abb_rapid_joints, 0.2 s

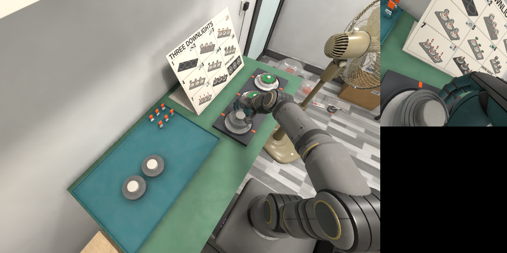R joints 58 -13 8 125 24 35 -35, 338 -248 88, 0 1 -100, 86 -51 0, 52, tips 13 7 104, 20 71 106, 5 71 105. Torso joints 479. Base. Camera 234 185 688, 34 -38 -86, -80 -60 -5
MoveAbsJ [58.4,-13.2,8.4,125.4,24.4,34.9,-35.0], vmax, fine, tool0;
g_MoveTo 51.8;
Set_thumb [12.8,6.8,104.4];
Set_index [20.0,71.4,105.6];
Set_middle [4.6,71.1,105.4];
Set_torso [479.1];
Set_base [0.0,0.0,0.0];

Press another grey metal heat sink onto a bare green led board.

MoveAbsJ [58.3,-16.7,10.9,125.0,21.9,37.7,-29.5], vmax, fine, tool0;
g_MoveTo 51.7;
Set_thumb [12.8,6.9,104.5];
Set_index [19.7,70.9,105.6];
Set_middle [4.9,71.6,104.8];
Set_base [0.2,-0.1,0.0];
